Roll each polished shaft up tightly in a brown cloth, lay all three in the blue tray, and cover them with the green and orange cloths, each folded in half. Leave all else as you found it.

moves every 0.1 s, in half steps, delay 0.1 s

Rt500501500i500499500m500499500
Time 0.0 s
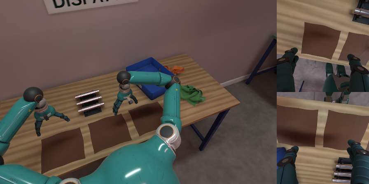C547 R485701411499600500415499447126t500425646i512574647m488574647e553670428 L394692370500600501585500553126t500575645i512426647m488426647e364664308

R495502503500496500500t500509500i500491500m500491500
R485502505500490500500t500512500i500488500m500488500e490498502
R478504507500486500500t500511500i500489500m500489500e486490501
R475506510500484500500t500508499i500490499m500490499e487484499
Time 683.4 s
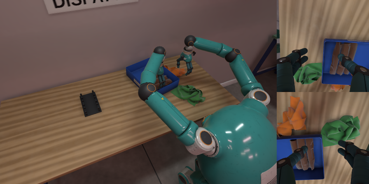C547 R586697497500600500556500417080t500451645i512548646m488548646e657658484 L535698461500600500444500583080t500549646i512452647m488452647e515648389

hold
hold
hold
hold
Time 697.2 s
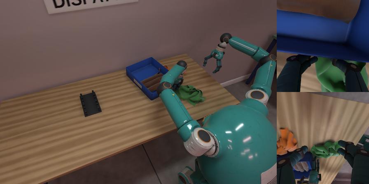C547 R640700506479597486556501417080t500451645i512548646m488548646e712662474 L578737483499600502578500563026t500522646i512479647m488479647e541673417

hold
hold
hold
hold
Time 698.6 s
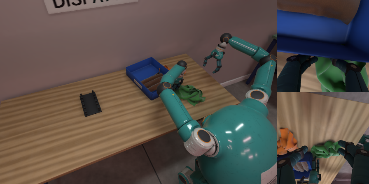C547 R640700506479597486556501417080t500451645i512548646m488548646e712662474 L578737483499600502578500563026t500522646i512479647m488479647e541673417

hold
hold
hold
hold
hold
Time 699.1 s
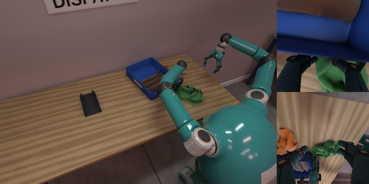C547 R640700506479597486556501417080t500451645i512548646m488548646e712662474 L578737483499600502578500563026t500522646i512479647m488479647e541673417

hold
hold
hold
hold
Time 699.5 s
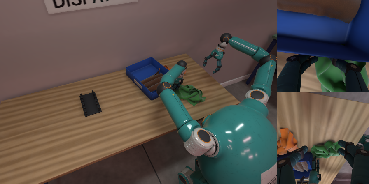C547 R640700506479597486556500417080t500451645i512548646m488548646e712662474 L578737483499600502578500563026t500522646i512479647m488479647e541673417

hold
hold
hold
hold
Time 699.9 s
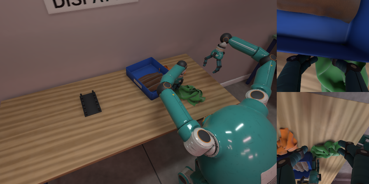C547 R640700506479597486556501417080t500451645i512548646m488548646e712662474 L578737483499600502578500563026t500522646i512479647m488479647e541673417

hold
hold
hold
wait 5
L500502500
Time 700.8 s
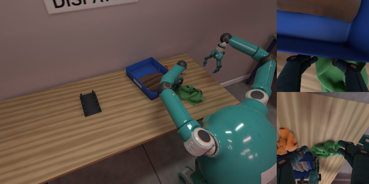C547 R640700506479597486556500417080t500451645i512548646m488548646e712662474 L578737483499600502578500563026t500522646i512479647m488479647e541673417

L500506500
L500512500498500499500
L502514501
L503516500
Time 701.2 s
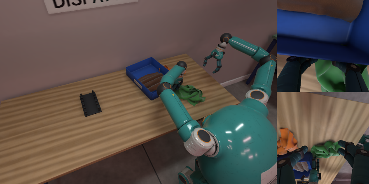C547 R640700506479597486556500417080t500451645i512548646m488548646e712662474 L578739483499600501578500563026t500522646i512479647m488479647e541674417

L503514500
L502512501
L500508503
hold
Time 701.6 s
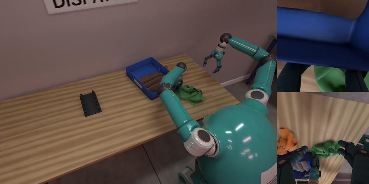C547 R640700506479597486556501417080t500451645i512548646m488548646e712662474 L578741483499600501578500563026t500522646i512479647m488479647e542675417

hold
hold
Li500499500
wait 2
L502504501t500494500i500505500m500505500
hold
L503504503t500494500
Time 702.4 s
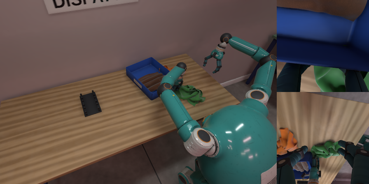C547 R640700506479597486556501417080t500451645i512548646m488548646e712662474 L578741483499600501578500563024t500521646i512479647m488479647e542675418

Lt500494500i500505500m500505500
L502504501t500494500i500505500m500505500
L502504501t500494500i500505500m500505500
L502504501t500494500i500505500m500505500
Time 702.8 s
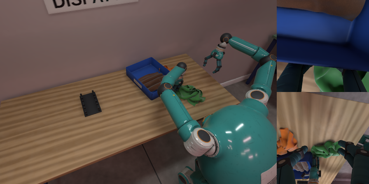C547 R640700506479597486556501417080t500451645i512548646m488548646e712662474 L579741484499600502578500563011t500514646i512485647m488486647e542675418

L502504501t500494500i500505500m500505500
L502506501t500494500i500505500m500505500
L502506501t500494499i500505500m500505500
L502506501t500499500i500506500m500505500
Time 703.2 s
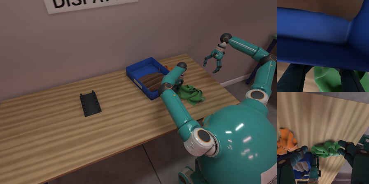C547 R640700506479597486556501417080t500451645i512548646m488548646e712662474 L579741484499600502578499563000t500508646i512491647m488491647e543675418

L502506501t500500499i500506499m500506499
Li500506499m500506499
L504506501i500506499m500507499
hold
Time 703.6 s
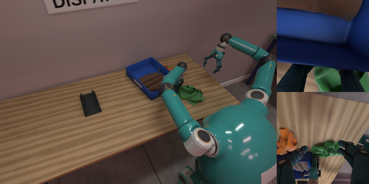C547 R640700506479597486556501417080t500451645i512548646m488548646e712662474 L579741485499600502578500563000t500509646i512495647m488494647e544675418

L503506503t500496499i500503499m500502499
Lt500492497i500505498m500504498
Lt500489496i500507497m500506497
hold
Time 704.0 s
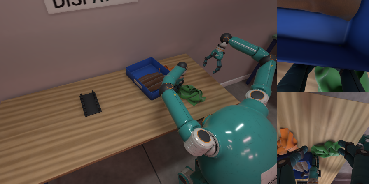C547 R640700506479597486556501417080t500451645i512548646m488548646e712662474 L580741485499600502578500563000t500508646i512495647m488495647e544676418

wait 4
L501502498
L501496498
L501488496
L502478494m500507497
L504472493
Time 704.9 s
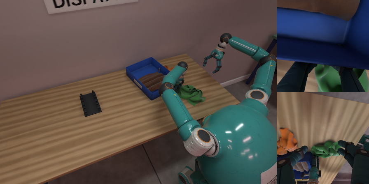C547 R640700506479597486556500417080t500451645i512548646m488548646e712662474 L580739484499600502578500563000t500508646i512495647m488495647e544674418

L505468491
L504468490
L502468489
L501472493i500505498
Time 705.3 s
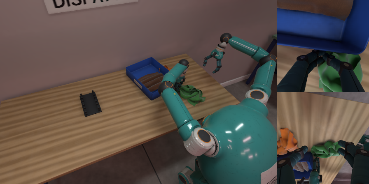C547 R640700506479597486556500417080t500451645i512548646m488548646e712662474 L581734483499600502578500563000t500506646i512499646m488497646e543671418

L501476496t500492497i500505498m500505498
L501482496
L501488496t500497499i500500499m500501500
L501494498t500499499i500499500m500499500
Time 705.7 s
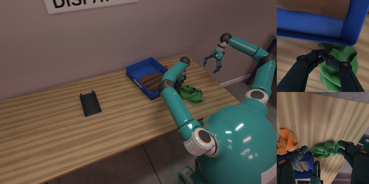C547 R640700506479597486556501417080t500451645i512548646m488548646e712662474 L581728482499600502578500563000t500505646i512498646m488498646e542668417

L500498500i500499500
hold
Lt500497499m500501499
Li500501499m500502499
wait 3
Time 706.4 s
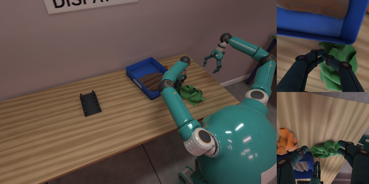C547 R640700506479597486556501417080t500451645i512548646m488548646e712662474 L581728481499600501578500563000t500505646i512496646m488496646e542668417

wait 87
L497500500t500500499i500499500m500499500
L496502502t500509500i500490501m500491501
L493504502t500519501i500481501m500481501
L493506502t500521500i500479500m500479500
L493506502
